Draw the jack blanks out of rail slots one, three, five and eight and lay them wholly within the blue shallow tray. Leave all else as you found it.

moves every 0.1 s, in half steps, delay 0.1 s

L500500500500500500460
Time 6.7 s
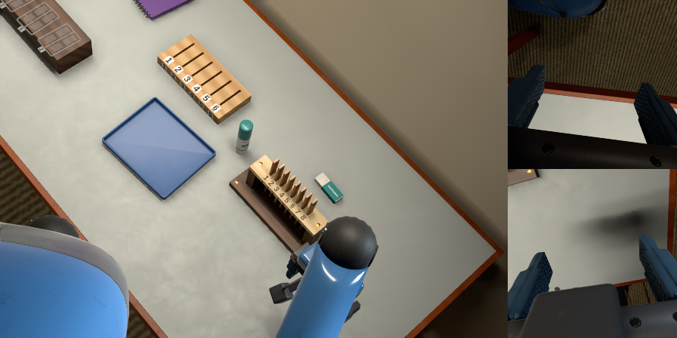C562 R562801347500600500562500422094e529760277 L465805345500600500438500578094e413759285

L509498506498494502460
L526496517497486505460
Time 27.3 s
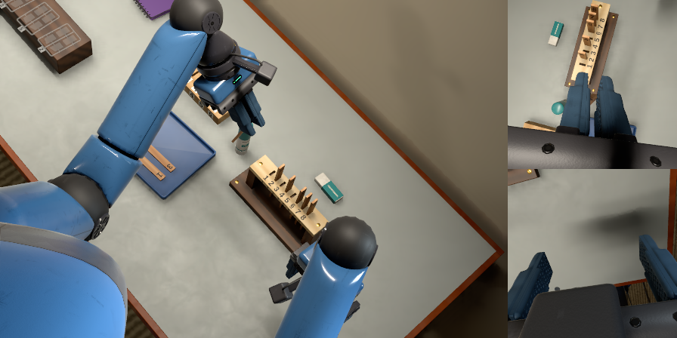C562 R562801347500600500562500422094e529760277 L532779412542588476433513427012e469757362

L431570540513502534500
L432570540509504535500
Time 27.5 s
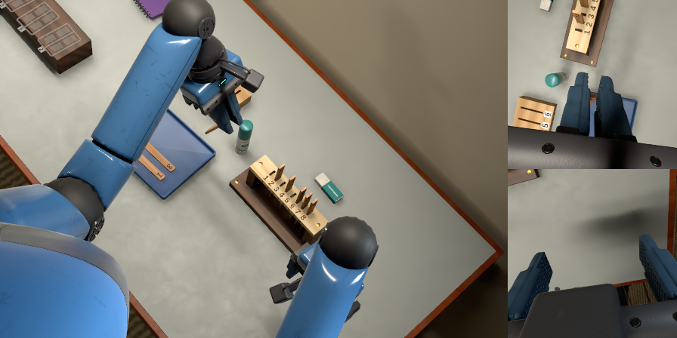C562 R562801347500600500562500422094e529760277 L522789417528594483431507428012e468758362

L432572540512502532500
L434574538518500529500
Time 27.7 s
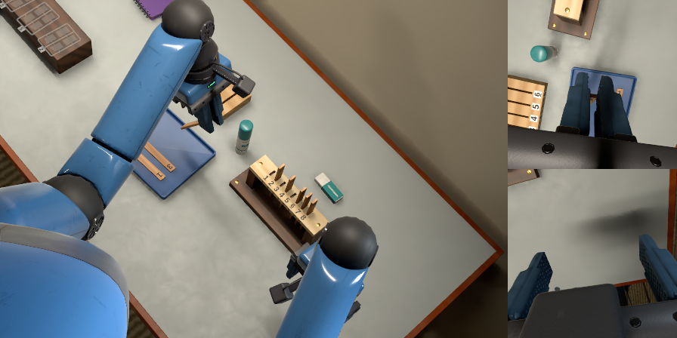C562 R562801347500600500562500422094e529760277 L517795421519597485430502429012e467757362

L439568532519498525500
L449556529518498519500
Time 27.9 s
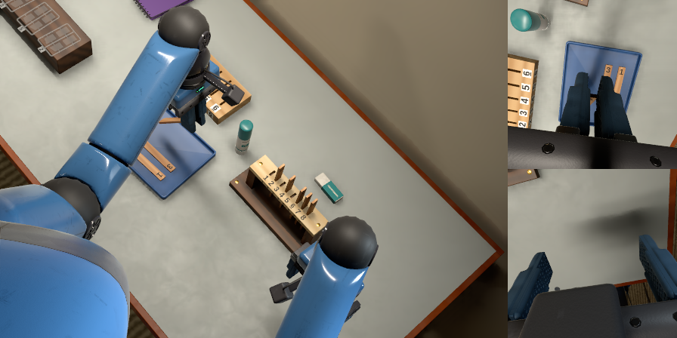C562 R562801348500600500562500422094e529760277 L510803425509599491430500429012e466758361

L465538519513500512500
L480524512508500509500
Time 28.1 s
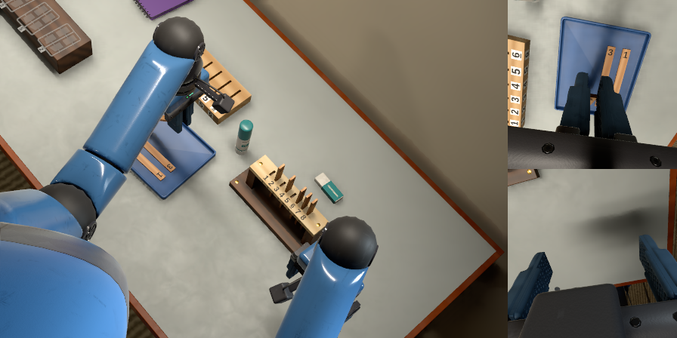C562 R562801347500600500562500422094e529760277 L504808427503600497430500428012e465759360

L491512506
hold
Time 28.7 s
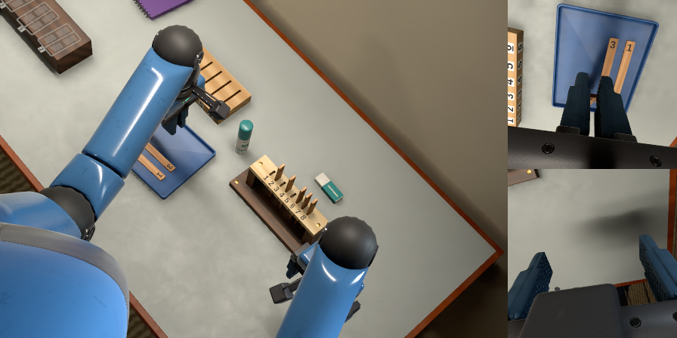C562 R562801347500600500562500422094e529760277 L503813428500600499430499428012e465760359

L526550477
L528554474
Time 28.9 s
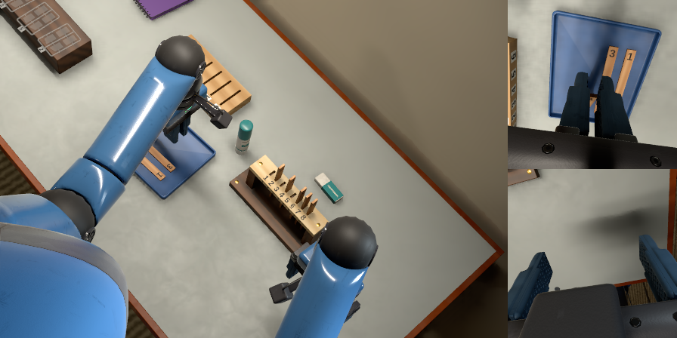C562 R562801347500600500562500422094e529760277 L505819426500600499430499428013e465760358

L522556477
L515554485
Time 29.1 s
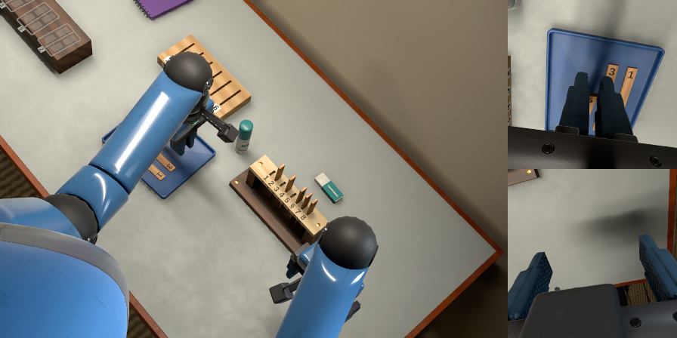C562 R562801347500600500562500422094e529760277 L508825424499600500430499428013e466761356

L509548492
L505534495
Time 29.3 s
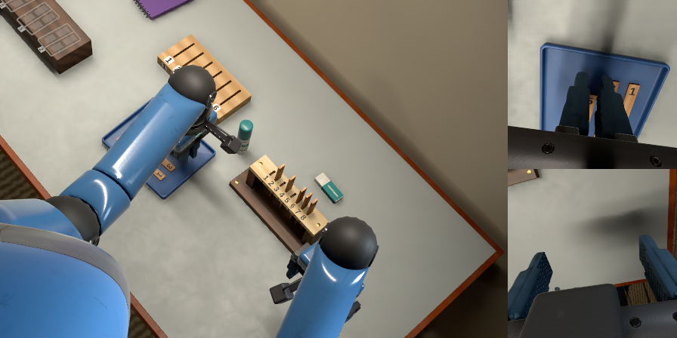C562 R562801347500600500562500422094e529760277 L509832422499600500430499428013e467761356

L502522498502500498510
L502510498500500498505
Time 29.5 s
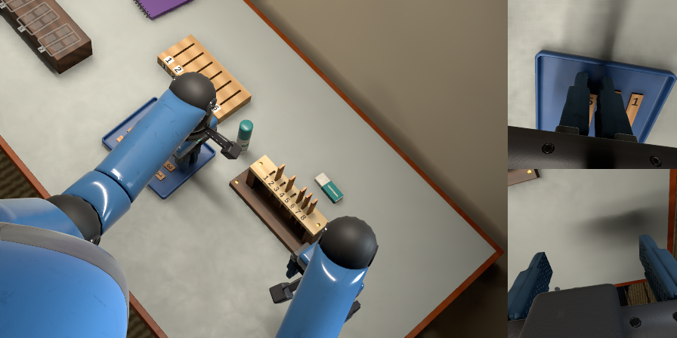C562 R562801347500600500562500422094e529760277 L510835422500600500430500428012e467761356

L500502498500500500500
hold
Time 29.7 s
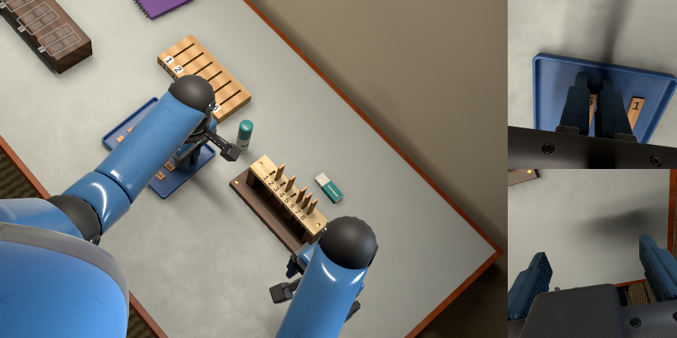C562 R562801347500600500562500422094e529760277 L510835422500600500430500428012e467761356

hold
hold
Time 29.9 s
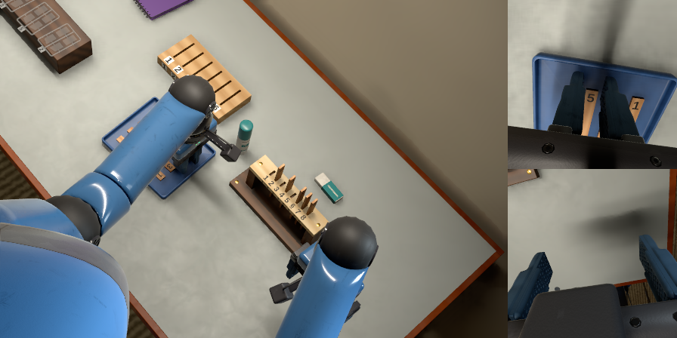C562 R562801347500600500562500422094e529760277 L510835422500600500430500428018e467761356

hold
hold
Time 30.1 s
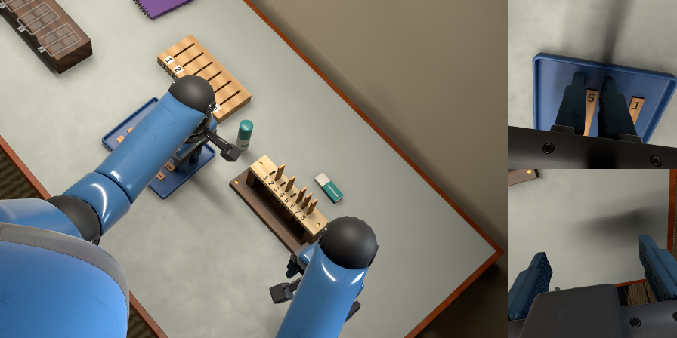C562 R562801347500600500562500422094e529760277 L510835422500600500430500428018e467761356

L500484500498500498500
L504464497497500496500
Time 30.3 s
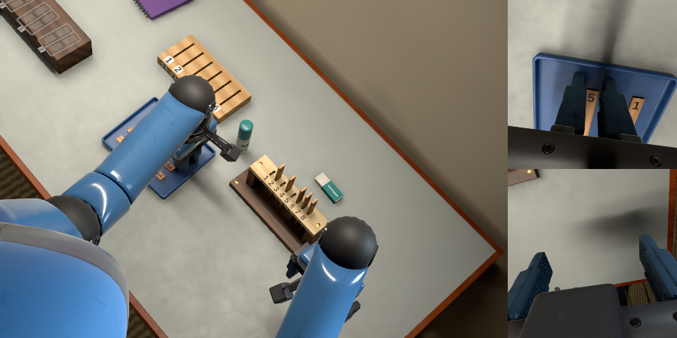C562 R562801347500600500562500422094e529760277 L510835422500600500430500428018e467761356

L516440491492502491500
L531422480485502485512
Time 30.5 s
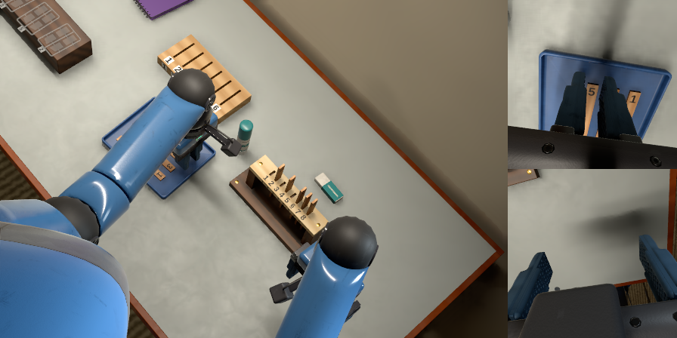C562 R562801347500600500562500422094e529760277 L511828421503600497430500429018e466761356

L547414470480502480500
L560416464475504476500
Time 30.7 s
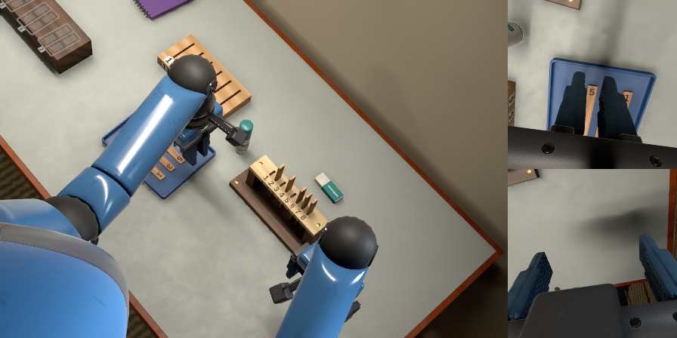C562 R562801347500600500562500422094e529760277 L516818418511599490429501429026e466761356

L566418462473504475500
L569420460473504475500
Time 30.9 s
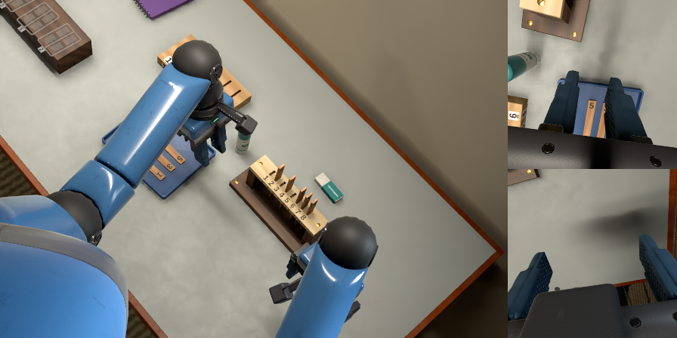C562 R562801347500600500562500422094e529760277 L523809413520596480428501430030e468759358

L575426455473504475500
L579432454473504475500
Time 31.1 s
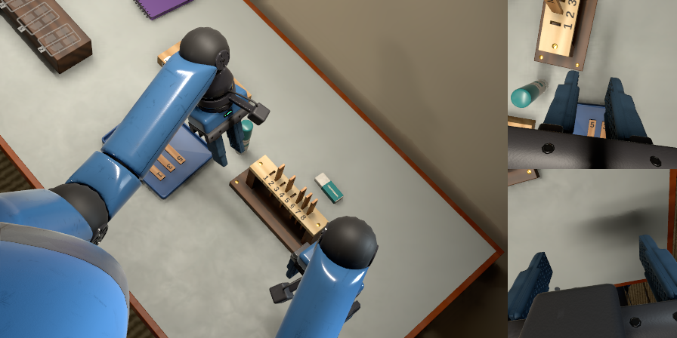C562 R562801347500600500562500422094e529760277 L532801409529591470427500431030e470758360

L584446451475504476500
L591460447475504478500
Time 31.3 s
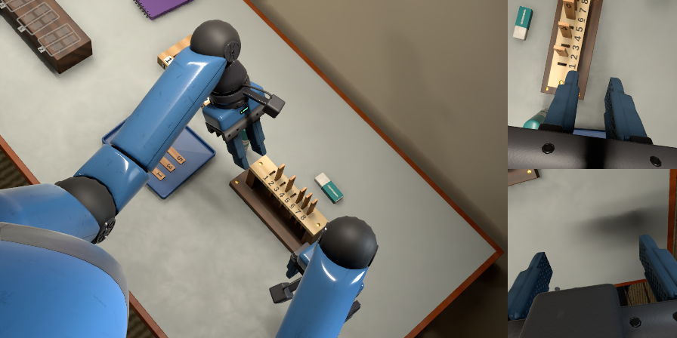C562 R562801347500600500562500422094e529760277 L538796405534587464427500432030e472757361

L593478447478502482500
L591494447482502483500
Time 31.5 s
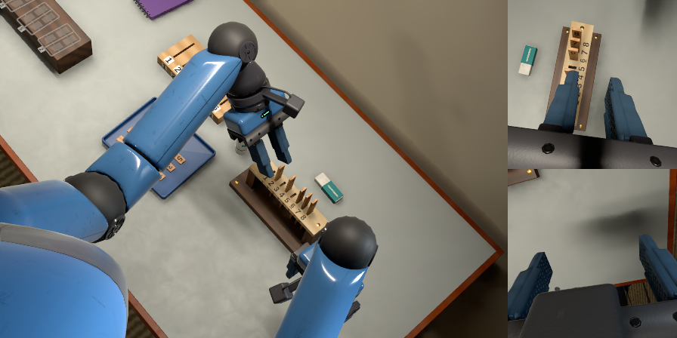C562 R562801347500600500562500422094e529760277 L548792399540580456426500433030e475755362

L582510451485502487500
L566524461488502490500
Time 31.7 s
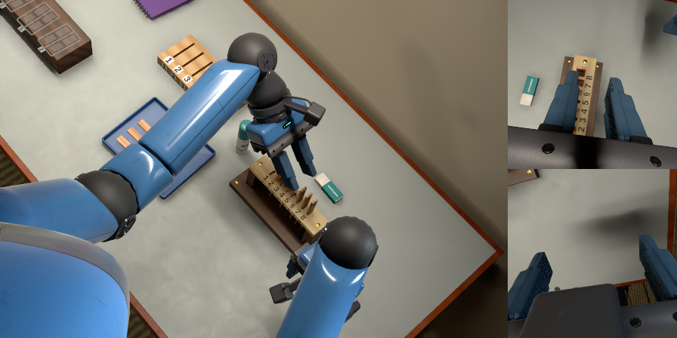C562 R562801347500600500562500422094e529760277 L560793392544574449425500434030e481752362

L538538478493500493500
L513544493
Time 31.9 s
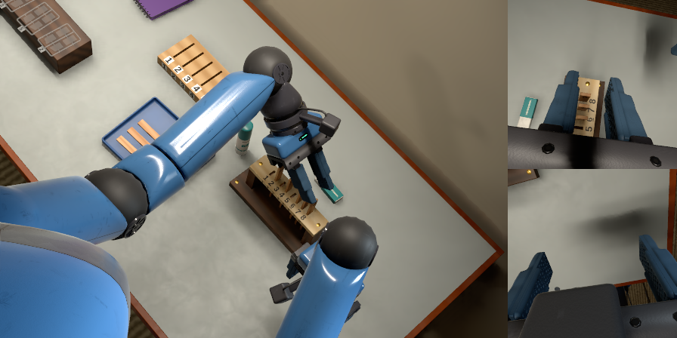C562 R562801347500600500562500422094e529760277 L565797389546571447424499434030e483750362

L502538500
L500528500
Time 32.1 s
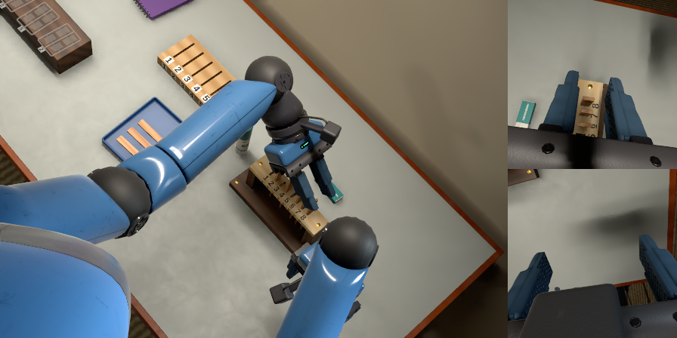C562 R562801347500600500562500422094e529760277 L565801389546571446425499434030e484750363

L500514500
hold
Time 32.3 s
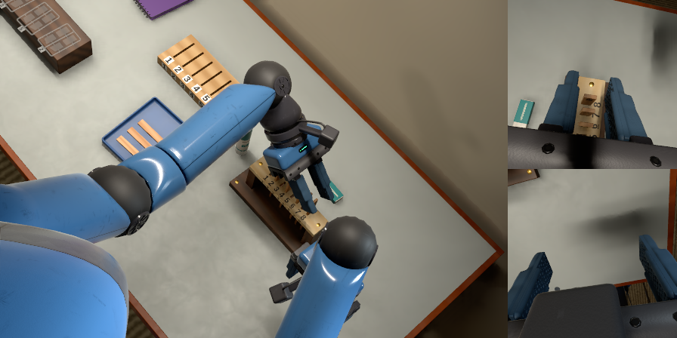C562 R562801347500600500562500422094e529760277 L565803389546571447425500434030e484750363

hold
L498500498500500500470
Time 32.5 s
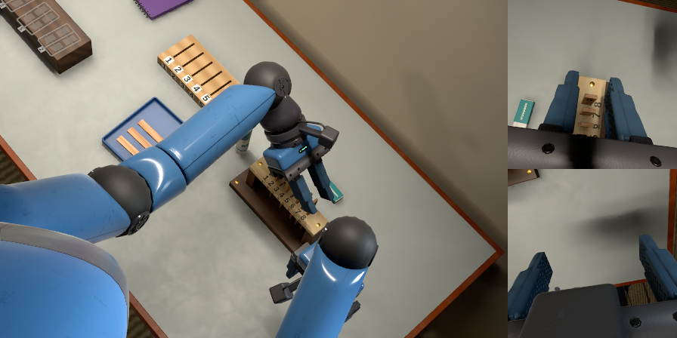C562 R562801347500600500562500422094e529760277 L566803389546571447425500434030e484750363

hold
hold
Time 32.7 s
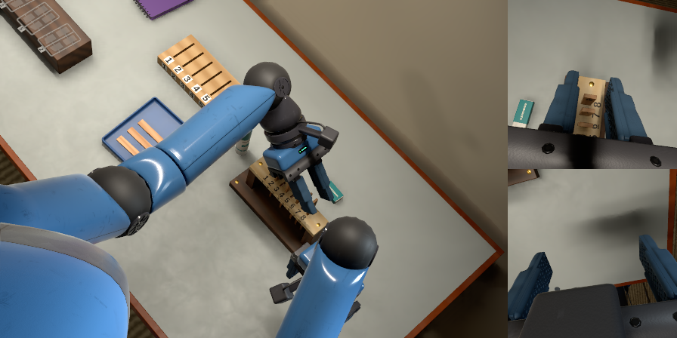C562 R562801347500600500562500422094e529760277 L565803389546571447425500434030e484750363

hold
hold
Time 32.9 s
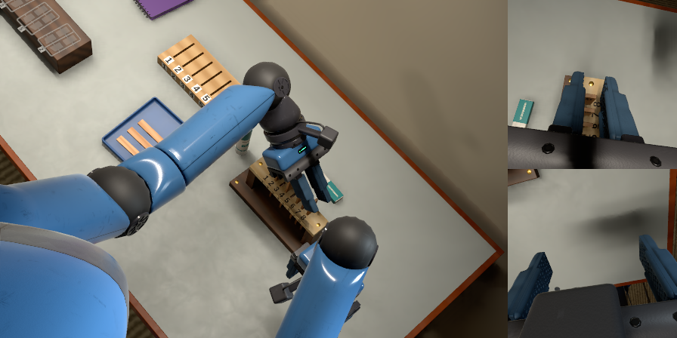C562 R562801347500600500562500422094e529760277 L565803389546571447425500434013e484750363

hold
hold
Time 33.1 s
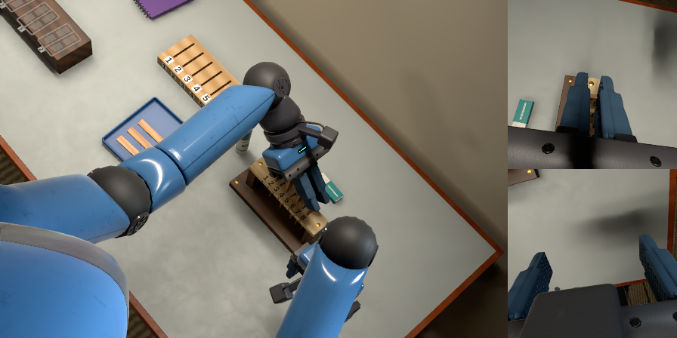C562 R562801347500600500562500422094e529760277 L565803389546571447425500434012e484750363

hold
L502482500
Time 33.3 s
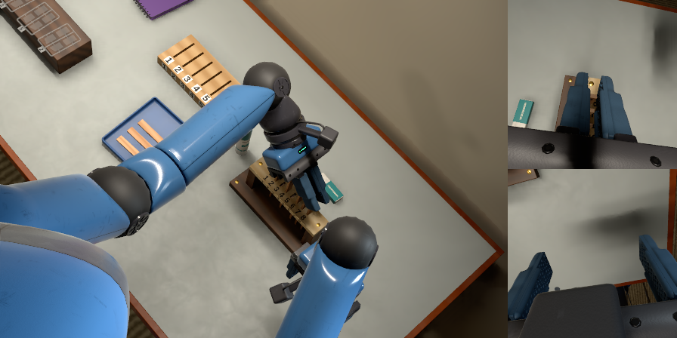C562 R562801347500600500562500422094e529760277 L565803389546571447425500434012e484750363

L502462502
L500440502
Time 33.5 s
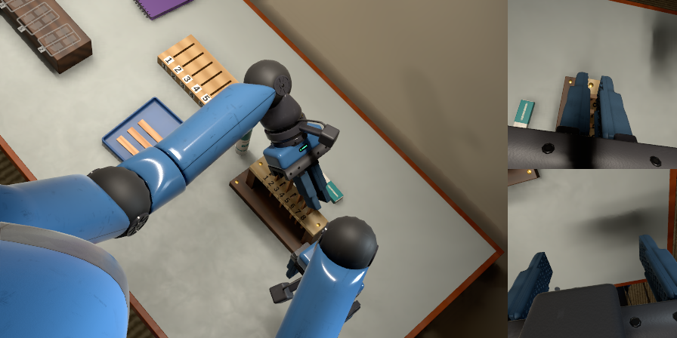C562 R562801347500600500562500422094e529760277 L565801389546571447425500434012e484750363

L500422500
L500410498
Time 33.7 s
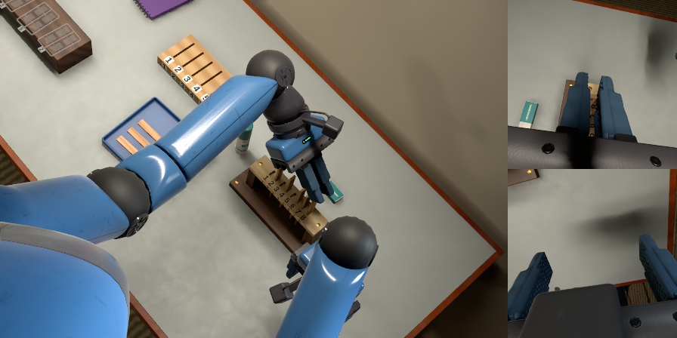C562 R562801347500600500562500422094e529760277 L565793389546571447425499434012e483750362

L500404498
L500398500
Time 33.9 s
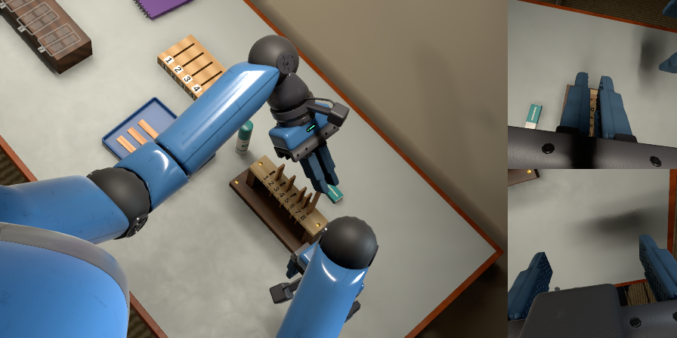C562 R562801347500600500562500422094e529760277 L565783389546571447425500434012e483750362

L495400503500500500500
L468438523509498502500
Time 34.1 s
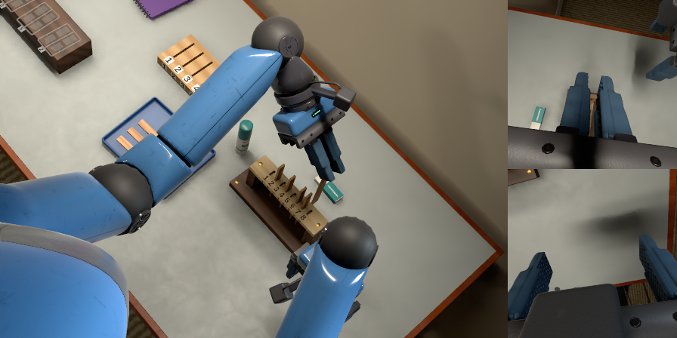C562 R562801347500600500562500422094e529760277 L565772389547571447425500434012e484749363

L440486547516494507500
L422522558520490508500
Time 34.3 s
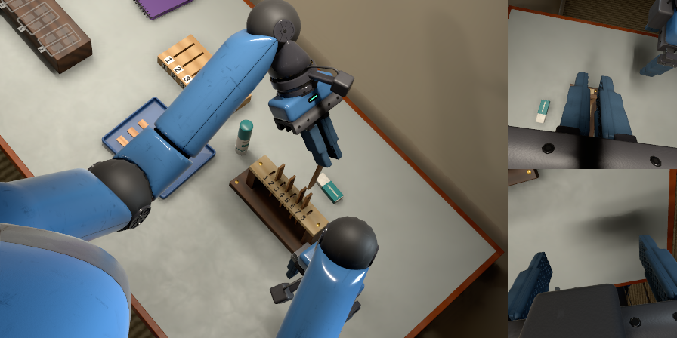C562 R562801347500600500562500422094e529760277 L561767393546574452426502433012e484749365

L416542561524490509500
L418554561525492513500
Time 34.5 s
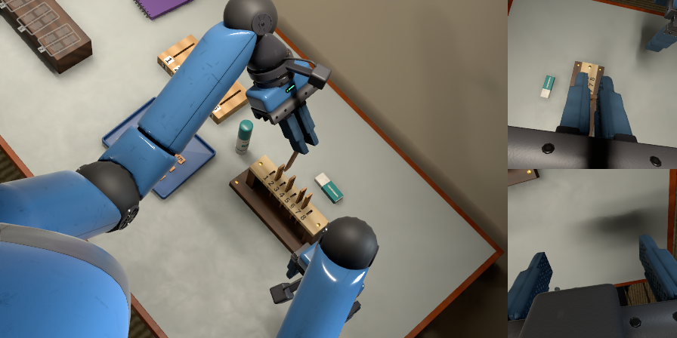C562 R562801347500600500562500422094e529760277 L552770399546579460429505430012e480751365

L420558561526494517500
L422562560523498524500
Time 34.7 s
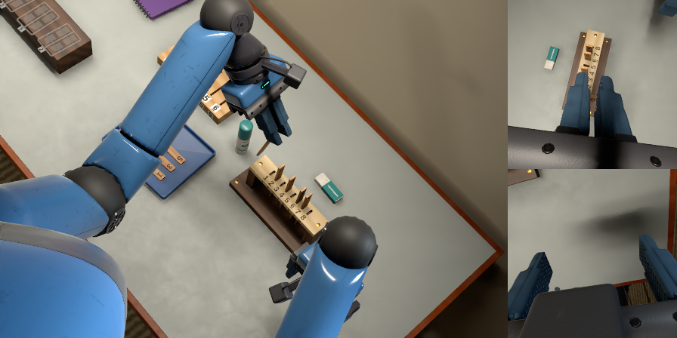C562 R562801347500600500562500422094e529760277 L540778408541586471431509429012e473755363

L424566560518500529500
L426570558514502532500
